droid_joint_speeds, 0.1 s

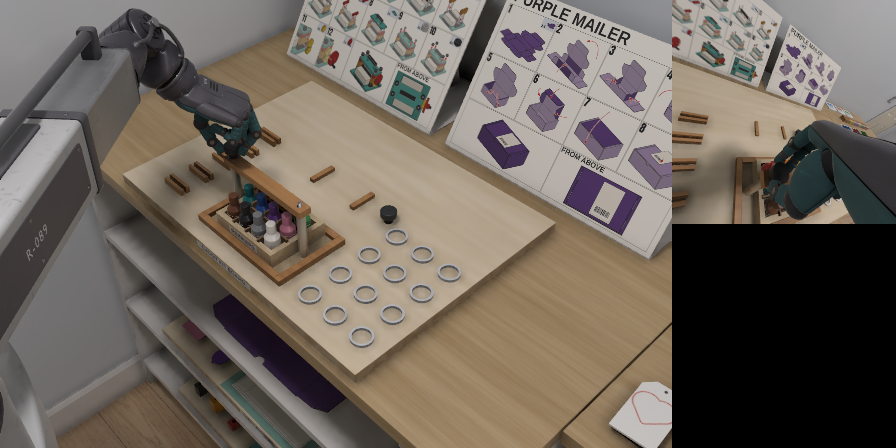R joints -59 86 152 -37 -78 84, 483 527 149, 1 2 -100, 94 -33 0, 19, tips 16 30 121, 24 65 123, 5 64 122, -8 29 64, -17 31 57. Torso joints 696. Base. Camera 232 -449 868, 30 68 -67, 91 -42 -3

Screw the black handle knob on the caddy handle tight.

[0.00, 0.04, 0.223, 0.21, -1.23, 1.66, 0.96, 0.000, 0.025, -0.019, 0.000, 0.000, 0.000, 0.000, 0.000, 0.000, 0.000, 0.000, 0.000, 0.000, 0.000, 0.000, 0.000, 0.000, 0.000, 0.00]
